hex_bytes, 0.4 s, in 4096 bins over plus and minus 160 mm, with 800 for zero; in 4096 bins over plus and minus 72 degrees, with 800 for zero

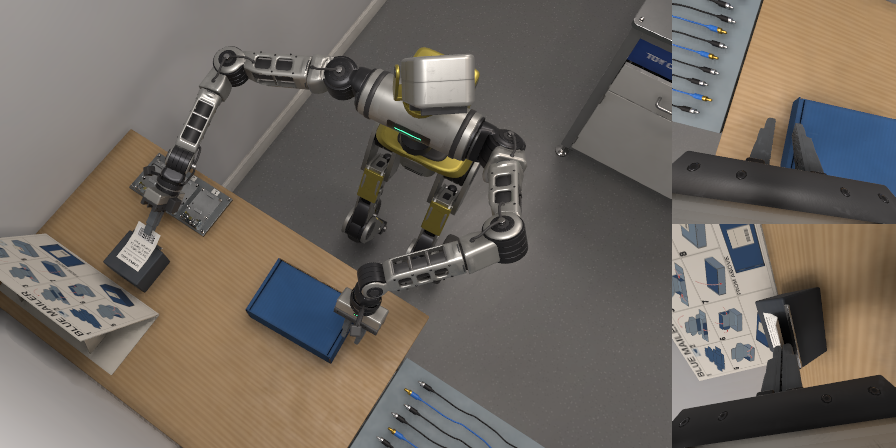R -533 1508 611, -46 55 -69, 31 83 46, 0. L -2 1455 317, -22 91 -36, -86 -1 51, 24. Base. Camera 1615, -3 92 38, 100 3 0

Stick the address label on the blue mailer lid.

5045CF656800800800FFF800800800800800800C6F800800800
